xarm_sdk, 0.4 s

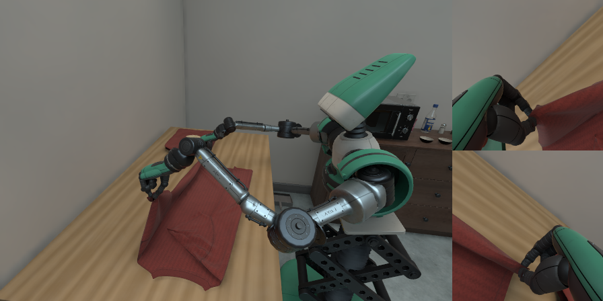R 707 -243 869, 15 0 -99, 99 -1 15, 0, tips 15 40 123, 16 55 125, 7 45 63, -10 43 56, -22 42 51. L 711 300 984, 13 10 -99, -99 0 -13, 0, tips 15 -40 122, 16 -55 124, 6 -45 62, -10 -43 56, -22 -42 51. Base. Camera 387 873 1434, 16 -89 -42, -98 -19 4
right.set_servo_cartesian([706.7, -242.9, 869.0, 171.6, 0.2, 89.7])
right.set_gripper_position(0)
right.move_thumb(15.1, 39.6, 123.2)
right.move_index(16.3, 54.9, 124.6)
right.move_middle(6.9, 45.0, 62.6)
right.move_ring(-10.2, 43.1, 56.0)
right.move_little(-22.0, 42.1, 51.0)
left.set_servo_cartesian([710.9, 300.5, 984.1, -172.3, 5.5, -89.0])
left.set_gripper_position(0)
left.move_thumb(15.3, -40.1, 122.2)
left.move_index(16.4, -55.4, 123.6)
left.move_middle(6.2, -44.7, 62.4)
left.move_ring(-10.0, -43.1, 55.9)
left.move_little(-21.7, -41.6, 50.7)
base.move(0.0, 0.0, 0.0)

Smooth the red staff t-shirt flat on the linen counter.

right.set_servo_cartesian([707.9, -242.9, 867.4, 171.7, 0.2, 89.6])
right.move_thumb(16.2, 48.9, 120.1)
right.move_index(18.2, 45.6, 121.3)
right.move_middle(6.9, 45.1, 62.6)
right.move_ring(-10.3, 43.3, 55.9)
right.move_little(-21.5, 41.5, 51.2)
left.set_servo_cartesian([711.7, 300.7, 983.0, -172.3, 5.5, -89.0])
left.move_thumb(16.6, -46.2, 120.1)
left.move_index(17.3, -47.7, 120.8)
left.move_middle(6.1, -44.6, 63.2)
left.move_ring(-10.0, -42.7, 55.8)
left.move_little(-21.2, -41.4, 51.0)
base.move(-0.1, 0.0, 0.0)
